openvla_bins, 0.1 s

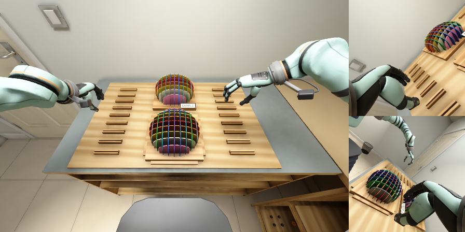R 204 -53 429, -19 59 79, -95 -32 1, 40, tips 12 13 104, 18 66 105, 4 65 105. L -279 -48 467, 0 53 85, 0 85 -53, 40, tips 12 -13 104, 18 -65 105, 4 -66 105. Base. Head 0 45. Camera 1371, 0 -62 -78

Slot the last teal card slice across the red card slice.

129 128 128 128 128 128 126 128 128 128 128 128 128 128 128 128 128 128 128 128 128 128 127 128 128 128 128 128 128 128 128 128 128 128 128 128 128
